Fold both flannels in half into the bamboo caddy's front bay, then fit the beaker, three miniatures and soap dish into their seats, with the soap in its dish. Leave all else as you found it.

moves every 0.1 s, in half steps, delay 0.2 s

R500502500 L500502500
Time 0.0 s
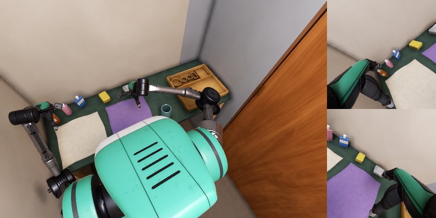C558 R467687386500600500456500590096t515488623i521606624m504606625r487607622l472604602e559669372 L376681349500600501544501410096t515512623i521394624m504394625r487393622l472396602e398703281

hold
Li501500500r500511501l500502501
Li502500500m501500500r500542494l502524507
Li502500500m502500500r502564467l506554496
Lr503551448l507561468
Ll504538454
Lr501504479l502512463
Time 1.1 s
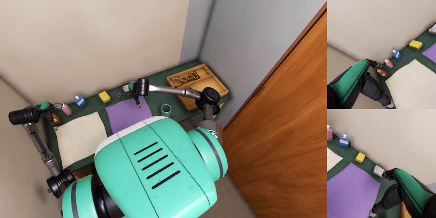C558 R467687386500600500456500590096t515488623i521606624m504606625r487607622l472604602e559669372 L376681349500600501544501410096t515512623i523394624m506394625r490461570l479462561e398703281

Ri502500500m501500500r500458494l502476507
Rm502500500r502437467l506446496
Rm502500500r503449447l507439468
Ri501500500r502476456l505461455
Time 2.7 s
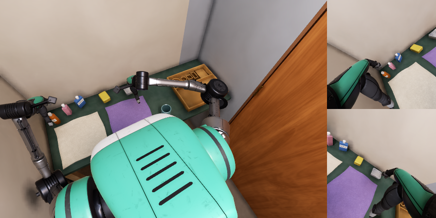C558 R468675386501600501456499590096t515488623i524605624m506606625r490540566l479539560e562648370 L376669349500600501544501410096t515512623i523394624m506394625r490460567l479461559e396688275

L500502502500500500500
hold
hold
B501496507
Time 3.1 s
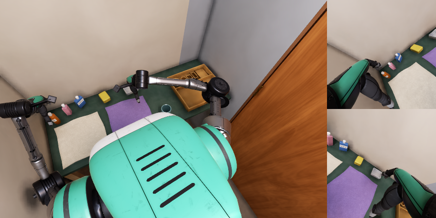C558 R467676386501600500455500590096t515488623i524605624m506606625r490540566l479539560e562648370 L376669349500600501544501410096t515512623i523394624m506394625r490460567l479461559e396688275

B503487522
B506476540
B508469553
B509465559
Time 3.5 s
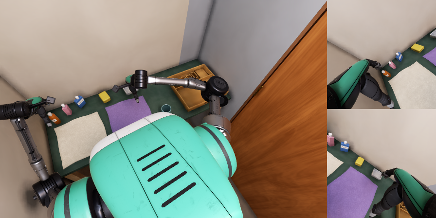C558 R464676386501600500452500588096t515488623i524605624m506606625r490540566l479539560e559648377 L374670345500600501548501412096t515512623i523394624m506394625r490460567l479461559e399688272

B509466558
B507471550
B505481534
B502492515
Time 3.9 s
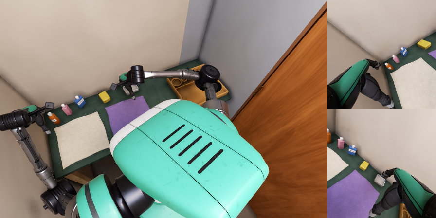C558 R457676390500600500438500578096t515488623i524605624m506606625r490540566l479539560e551648395 L375669334499600501562501421096t515512623i523394624m506394625r490460567l479461559e410688265

hold
hold
hold
hold
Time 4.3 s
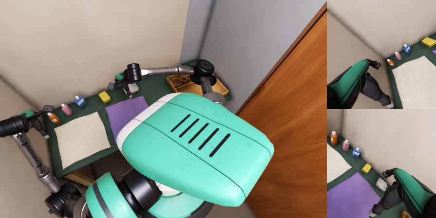C558 R454676389501600500435500576096t515488623i524605624m506606625r490540566l479539560e549648397 L374669331500600501565501424096t515512623i523394624m506394625r490460567l479461559e412688264

hold
hold
hold
hold
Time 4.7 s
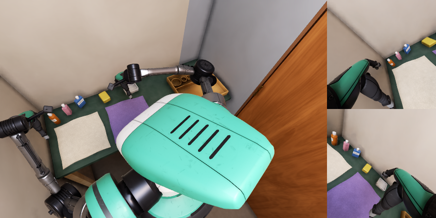C558 R455676390500600500435500576096t515488623i524605624m506606625r490540566l479539560e550648397 L375669331500600501565501424096t515512623i523394624m506394625r490460567l479461559e412688264

R500502500
hold
hold
R500504494496498500500
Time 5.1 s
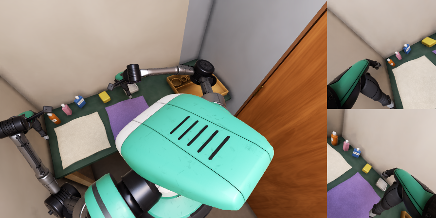C558 R454676389500600500435500576096t515488623i524605624m506606625r490540566l479539560e549648397 L374669331500600501565501424096t515512623i523394624m506394625r490460567l479461559e412688264

R498508486492498502500
R496512480486496504500e506498500
R496514472480496506500e510498500
R494514466476494508500e512500500
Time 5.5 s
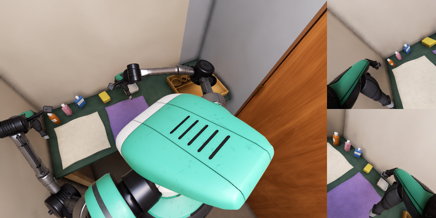C558 R454677387500600496434502575096t515488623i524605624m506606625r490540566l479539560e550649397 L374669331500600501565501424096t515512623i523394624m506394625r490460567l479461559e412688264

R494516456470494510500e514502500
R494516448462494510500e516502500
R492510440456494512500e518502500
R492502434450496514500e520506498
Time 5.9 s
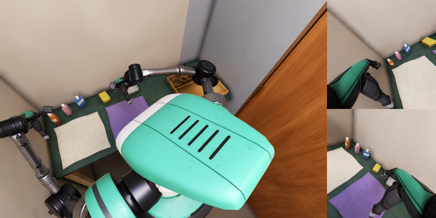C558 R453679379495597477430513571096t515488623i524605624m506606625r490540566l479539560e553649397 L375669331500600501565501424096t515512623i523394624m506394625r490460567l479461559e412688264

R494492428442500516500e524504498
R494482426436504518500e528502498
R492470430432506518500e530504498
R490454438426512520500e532502496
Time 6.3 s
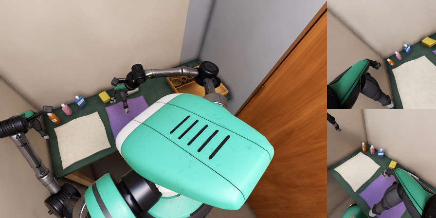C558 R451678363487581442427531561096t515488623i524605624m506606625r490540566l479539560e558650397 L374669331500600501565501424096t515512623i523394624m506394625r490460567l479461559e412688264

R490438448420516520500e532504494
R490428464414522518500e536504494
R486418486410528516500e534502494
R484414512406536514500e536506492
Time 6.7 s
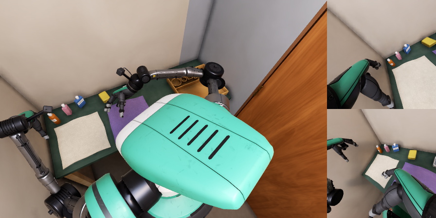C558 R448666349472537412427551545096t515488623i524605624m506606625r490540566l479539560e564651396 L374669331500600501565501424096t515512623i523394624m506394625r490460567l479461559e412688264

R484414542404542512500e538506490
R486424574402548510500e538504488
R490440602400554508500e538500488
R496460626396558502500e536500488
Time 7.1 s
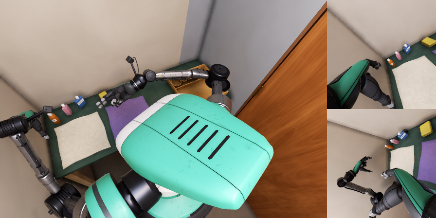C558 R444645354447474419431569523096t515488623i524605624m506606625r490540566l479539560e572652394 L374669331500600501565501424096t515512623i523394624m506394625r490460567l479461559e412688264

R496476638384558496500
R492478622374548498500
R486480590372534502500
R482486562376524506500e474498510
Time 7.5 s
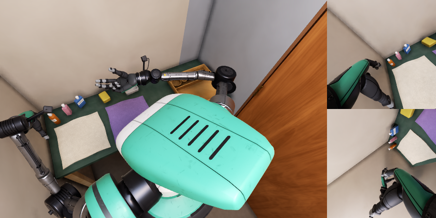C558 R441635382425435486436576491096t515488623i524605624m506606625r490540566l479539560e576652393 L375669331500600501565501424096t515512623i523394624m506394625r490460567l479461559e412688264

R484494548380520508500e470492510
R488504540382518510500e472492510
R490514530384516512500e470494508
R492522520388518512500e470496508
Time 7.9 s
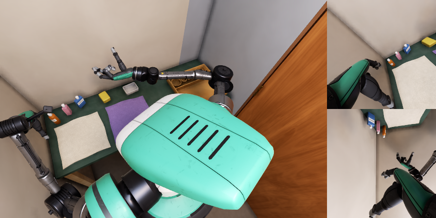C558 R438633398430452553429544446096t515488623i524605624m506606625r490540566l479539560e571652394 L374669331500600501565501424096t515512623i523394624m506394625r490460567l479461559e412688264

R494524510392518512500e472494508
R496532504394520512500e470496506
R500538504398524512500e476494506
R506546506402530510500e478496504
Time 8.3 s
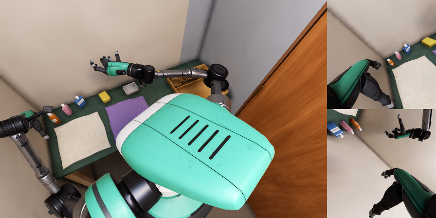C558 R436640403441505580420490441096t515488623i524605624m506606625r490540566l479539560e565652396 L375669331500600501565501424096t515512623i523394624m506394625r490460567l479461559e412688264

R514558506406534508500e482500502
R518558504412538506500e484502502
R520556502418540504500e484502502
R520552496426540504500e484502502
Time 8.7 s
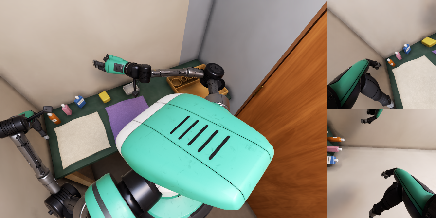C558 R439652404456557569412456481096t515488623i524605624m506606625r490540566l479539560e561652396 L374669331500600501565501424096t515512623i523394624m506394625r490460567l479461559e412688264

R522548492432540502500e488500502
R526548492440540500500e490502502
R530550492444540496500e490506500
R536558492450538490500e494506500
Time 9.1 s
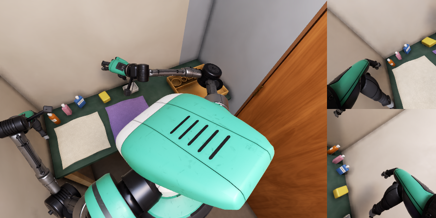C558 R444663402471587540415458531096t515488623i524605624m506606625r490540566l479539560e559653396 L374669331500600501565501424096t515512623i523394624m506394625r490460567l479461559e412688264

R542562494458534486500
R546564496466530482500
R544554496474524480500
R538544496480518482500
